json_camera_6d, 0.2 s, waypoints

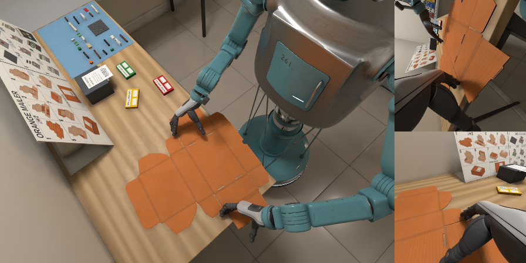R -35 3 961, 16 90 40, -96 4 29, 96, tips 15 -12 123, 21 106 124, 4 106 125. L 133 309 815, -32 77 56, 69 59 -42, 96, tips 15 12 123, 21 -106 124, 4 -106 125. Base. Camera 892, -6 -44 -89
{"right": {"position": [-0.035, 0.003, 0.961], "rotation": [-0.245, 0.432, -0.868, -0.957, 0.036, 0.288], "gripper": 0.096, "thumb": [0.015, -0.012, 0.123], "index": [0.021, 0.106, 0.124], "middle": [0.004, 0.106, 0.125]}, "left": {"position": [0.133, 0.309, 0.815], "rotation": [0.648, -0.255, 0.718, 0.693, 0.588, -0.418], "gripper": 0.096, "thumb": [0.015, 0.012, 0.123], "index": [0.021, -0.106, 0.124], "middle": [0.004, -0.106, 0.125]}, "base": [0.000, 0.000, 0.000]}

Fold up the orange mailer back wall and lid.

{"right": {"position": [-0.012, -0.007, 0.967], "rotation": [-0.224, 0.439, -0.870, -0.956, 0.075, 0.284], "gripper": 0.096, "thumb": [0.015, -0.012, 0.123], "index": [0.021, 0.106, 0.124], "middle": [0.002, 0.104, 0.125]}, "left": {"position": [0.165, 0.294, 0.822], "rotation": [0.628, -0.274, 0.728, 0.718, 0.564, -0.407], "gripper": 0.096, "thumb": [0.015, 0.012, 0.123], "index": [0.021, -0.106, 0.124], "middle": [0.004, -0.106, 0.125]}, "base": [0.000, 0.000, 0.000]}
